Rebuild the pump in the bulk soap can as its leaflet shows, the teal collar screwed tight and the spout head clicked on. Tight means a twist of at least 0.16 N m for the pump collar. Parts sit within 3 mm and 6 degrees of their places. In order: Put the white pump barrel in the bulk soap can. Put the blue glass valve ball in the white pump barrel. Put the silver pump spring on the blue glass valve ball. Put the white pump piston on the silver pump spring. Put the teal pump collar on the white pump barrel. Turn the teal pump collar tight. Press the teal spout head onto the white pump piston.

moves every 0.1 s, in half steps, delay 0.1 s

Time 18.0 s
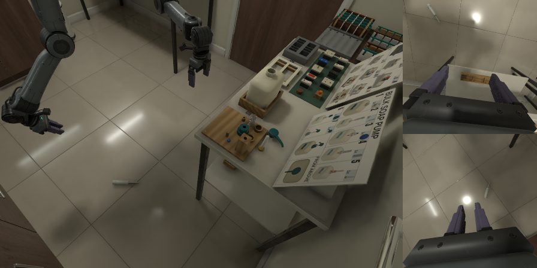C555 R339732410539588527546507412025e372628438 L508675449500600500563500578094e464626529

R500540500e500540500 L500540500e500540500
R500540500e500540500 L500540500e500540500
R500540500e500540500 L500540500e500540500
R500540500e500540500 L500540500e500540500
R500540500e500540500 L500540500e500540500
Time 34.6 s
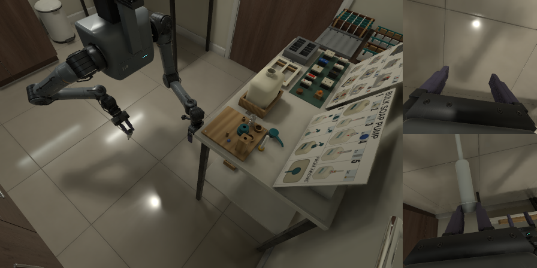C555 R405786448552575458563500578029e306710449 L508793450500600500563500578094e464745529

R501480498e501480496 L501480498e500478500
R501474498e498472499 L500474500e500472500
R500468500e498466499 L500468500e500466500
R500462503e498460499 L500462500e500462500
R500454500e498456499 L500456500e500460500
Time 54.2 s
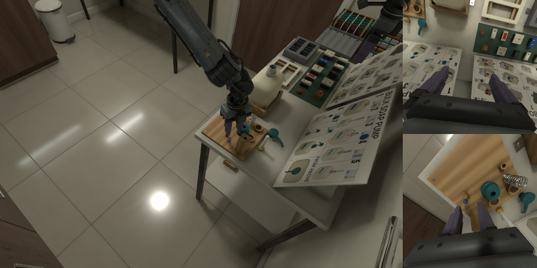C555 R539665368506600495593496537035e476550397 L645607415500600500562500578094e601559494

R494508495506500505500
hold
hold
hold
hold
R500510500
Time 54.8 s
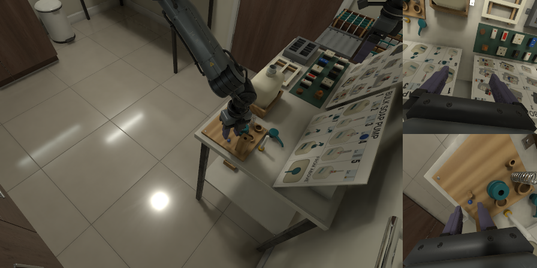C555 R538667367500600500593500536035e480552396 L645607415500600500562500578094e601559494

R500520500
R503532500
R503538500
R502534501
R500526500
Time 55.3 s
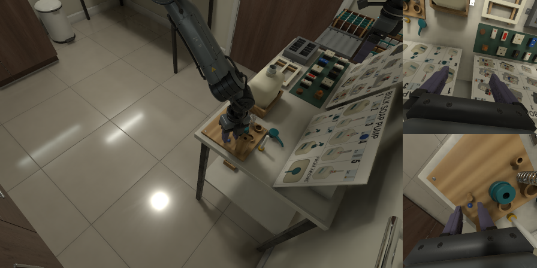C555 R538673367500600500593500536035e485554395 L645607415500600500562500578094e601559494

R500518497
R500512500
hold
hold
R500500500500500500475
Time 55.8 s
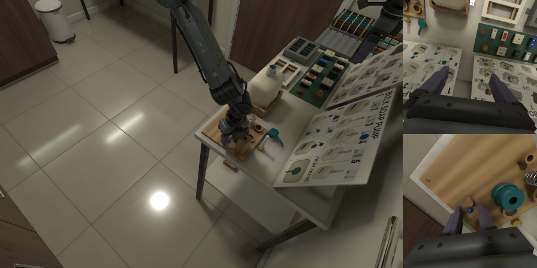C555 R538678367500600500593500536035e489555395 L645607415500600500562500578094e601559494

R500500500
hold
hold
hold
hold
hold
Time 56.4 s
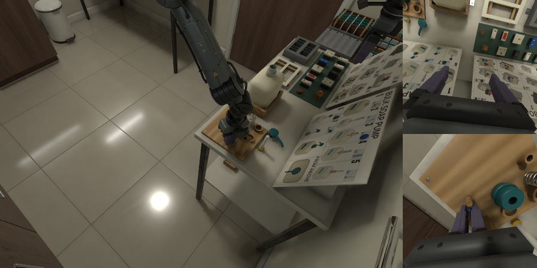C555 R538678367500600500593500536013e489555395 L645607415500600500562500578094e601559494

hold
R500490500
R500478500
R500462503
R504448511500498500500
R516440525500492500500e463486504
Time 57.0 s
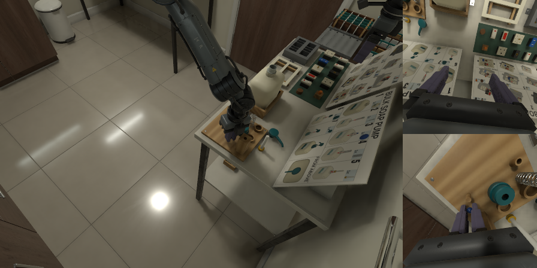C555 R539671367500600500593500536013e485554396 L645607415500600500562500578094e601559494

R529440541500488500500
R539442554500486500500
R543446565502484501500
R545446569502482501500
R546446567500482500500
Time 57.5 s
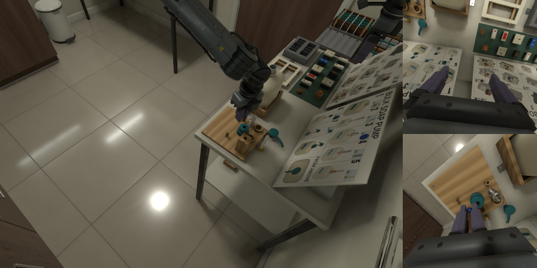C555 R548655381500600500588500548013e477551399 L645607415500600500562500578094e601559494

R546448567500482500500
R545450569500482500500
R546450567500482500500
R548450568502482501500
R549452570502484501500
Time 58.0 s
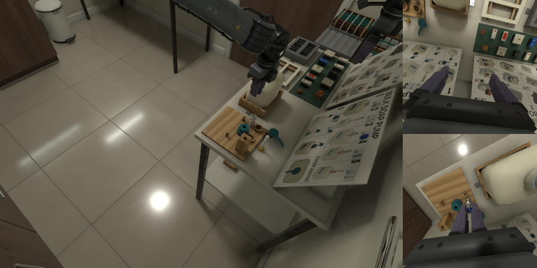C555 R560640400500600500578500562013e479553405 L645607415500600500562500578094e601559494

R548454568500484500500
R547456570500482500500
R548462571500482500500
R548476566500484500500
R539492554500486500500
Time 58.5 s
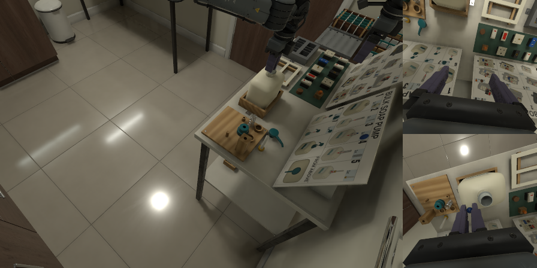C555 R574629419500600500567500574013e488558414 L645607415500600500562500578094e601559494

R523510536
R511520519500496500500
R503518505
R500512500
hold
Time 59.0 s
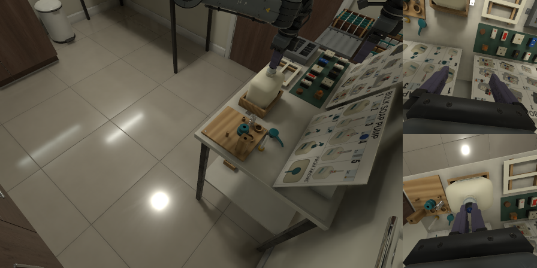C555 R579632426500600500562500578013e495559410 L645607415500600500562500578094e601559494

R500502500
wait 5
R500500500500500500513
hold
hold
hold
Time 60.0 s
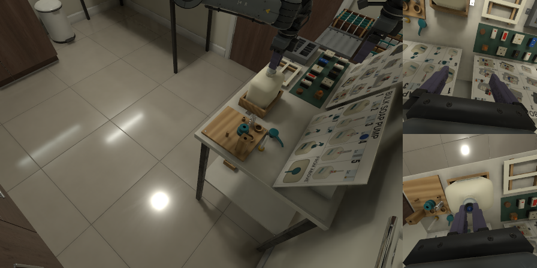C555 R579632426500600500562500578024e495559409 L645607415500600500562500578094e601559494

hold
hold
hold
hold
R498490499
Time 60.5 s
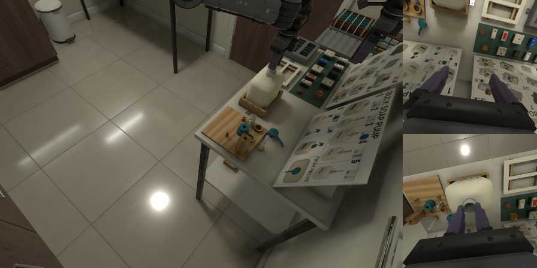C555 R579632426500600500562500578026e495559409 L645607415500600500562500578094e601559494

R497482495500498500519
R491478480501490498500
R484478459500482500500
R473492440499474502500e488498521
R469508430500470500500e490498500
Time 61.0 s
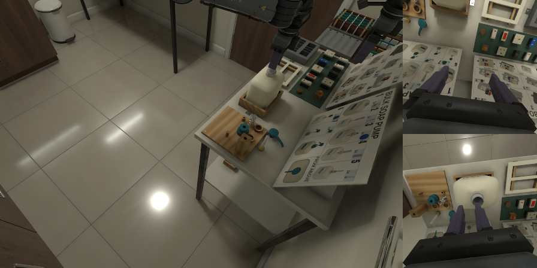C555 R576627420500600500554500584026e492559415 L645607415500600500562500578094e601559494

R467522423500468500500e488494473
R467530426500466500500
R469538430500466500500
R471548434499466502500
R476558443500466500500
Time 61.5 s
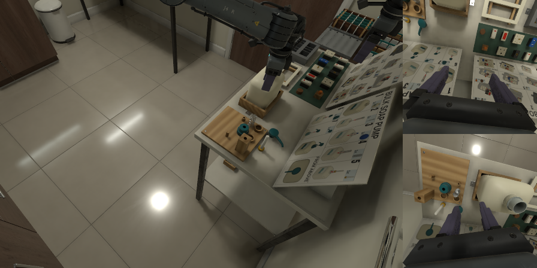C555 R567635399500600500524500597045e488557404 L645607415500600500562500578094e601559494

R480564451500466500500
R483570464500468500500
R489568476500470500500
R493552487500478500500
R498534493498486499500
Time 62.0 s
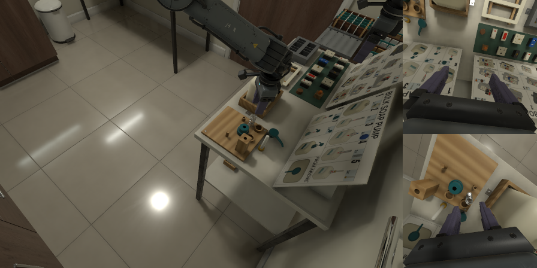C555 R562654388499600500494500600045e490552386 L645607415500600500562500578094e601559494

R498516499
R500504500500498500500
hold
hold
hold
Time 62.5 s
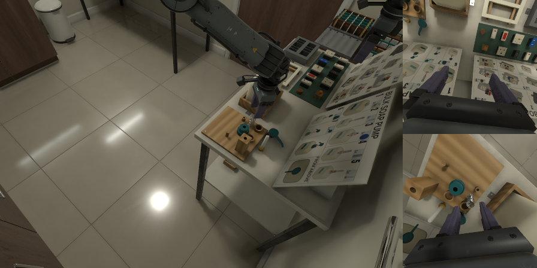C555 R562657388499600500489500599045e491552384 L645607415500600500562500578094e601559494

hold
hold
R502510501
R502520501
R502530501
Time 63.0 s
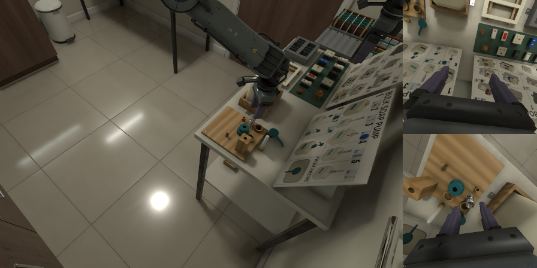C555 R562658388500600500489500599045e492552384 L645607415500600500562500578094e601559494

R501538498
R503536500
R502528501
R499518502
R500510500
